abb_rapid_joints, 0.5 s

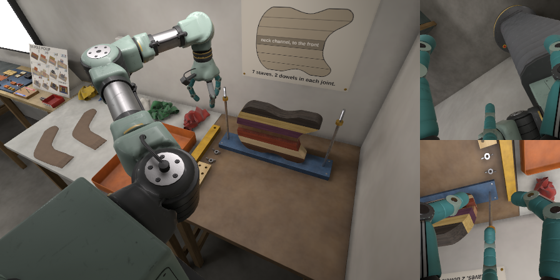R joints 100 18 85 95 45 111 65, 297 -627 313, 1 0 -100, 82 -57 1, 64, tips 0 -40 146, 35 20 147, -35 20 147. L joints 129 40 -82 112 -100 137 -61, 341 177 532, 0 0 -100, 0 -100 0, 142, tips 0 82 147, 71 -41 147, -71 -41 147. Torso joints 474. Base. Camera -165 -105 787, 49 -52 -70, -80 -59 -11
T_ROB_R: MoveAbsJ [100.3,18.3,85.2,94.6,45.1,111.0,65.2], vmax, fine, tool0;
T_ROB_R: g_MoveTo 64.5;
T_ROB_R: Set_thumb [0.0,-40.1,146.5];
T_ROB_R: Set_index [35.0,19.8,146.7];
T_ROB_R: Set_middle [-35.2,19.8,146.7];
T_ROB_L: MoveAbsJ [128.7,40.3,-81.8,112.0,-100.0,136.6,-61.0], vmax, fine, tool0;
T_ROB_L: g_MoveTo 142.1;
T_ROB_L: Set_thumb [0.0,82.0,146.6];
T_ROB_L: Set_index [71.1,-41.0,146.5];
T_ROB_L: Set_middle [-71.1,-41.0,146.5];
Set_torso [474.0];
Set_base [0.0,0.0,0.0];

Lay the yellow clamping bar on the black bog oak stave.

T_ROB_R: MoveAbsJ [90.2,9.5,94.3,98.8,58.5,104.1,50.8], vmax, fine, tool0;
T_ROB_R: g_MoveTo 65.1;
T_ROB_R: Set_thumb [0.0,-40.4,146.5];
T_ROB_R: Set_index [35.6,20.2,146.7];
T_ROB_R: Set_middle [-35.3,20.5,146.7];
T_ROB_L: MoveAbsJ [128.7,40.3,-81.7,112.1,-100.0,136.6,-60.9], vmax, fine, tool0;
